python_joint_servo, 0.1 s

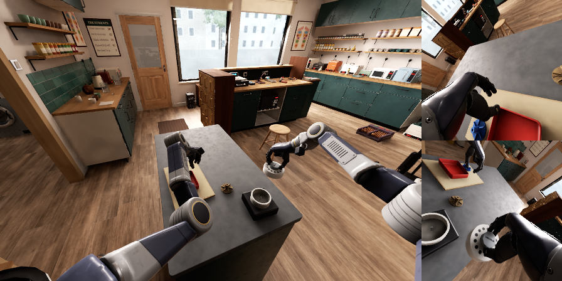R joints 25 89 -88 34 116 -66 -53, 694 -193 1016, 0 0 -100, 57 82 0, 33, tips 15 22 124, 24 71 125, 6 70 126, -10 43 56, -22 41 51. L joints -19 65 55 56 -27 -72 -40, 696 203 956, 0 0 -100, -97 23 0, 27, tips 15 -26 124, 24 -67 125, 7 -68 126, -10 -40 66, -21 -39 60. Torso joints 608. Base. Camera 124 15 1490, 83 15 -54, 17 -98 0
right.servo_j([0.443, 1.555, -1.533, 0.589, 2.027, -1.147, -0.923])
right.gripper.move(0.033)
right.move_thumb(0.015, 0.022, 0.124)
right.move_index(0.024, 0.071, 0.125)
right.move_middle(0.006, 0.070, 0.126)
right.move_ring(-0.010, 0.043, 0.056)
right.move_little(-0.022, 0.041, 0.051)
left.servo_j([-0.334, 1.142, 0.965, 0.982, -0.467, -1.262, -0.691])
left.gripper.move(0.027)
left.move_thumb(0.015, -0.026, 0.124)
left.move_index(0.024, -0.067, 0.125)
left.move_middle(0.007, -0.068, 0.126)
left.move_ring(-0.010, -0.040, 0.066)
left.move_little(-0.021, -0.039, 0.060)
torso.move(0.608)
base.move(0.000, 0.000, 0.000)

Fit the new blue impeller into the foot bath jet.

right.gripper.move(0.018)
right.move_thumb(0.017, 0.049, 0.116)
right.move_index(0.022, 0.056, 0.121)
right.move_middle(0.007, 0.058, 0.122)
right.move_ring(-0.010, 0.044, 0.056)
right.move_little(-0.021, 0.041, 0.051)
left.servo_j([-0.222, 1.156, 0.961, 0.928, -0.431, -1.268, -0.766])
left.move_index(0.025, -0.067, 0.126)
